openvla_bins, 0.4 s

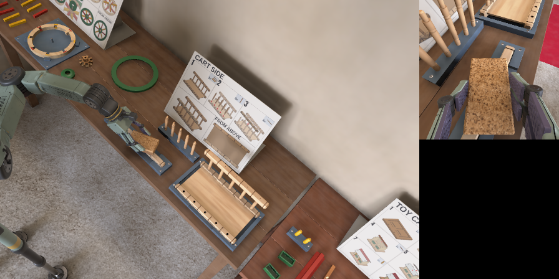R -259 3 1307, 52 61 60, -32 79 -53, 61. Base. Camera 1213, 17 -50 -85

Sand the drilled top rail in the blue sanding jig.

182 177 110 128 128 128 110 128 128 128
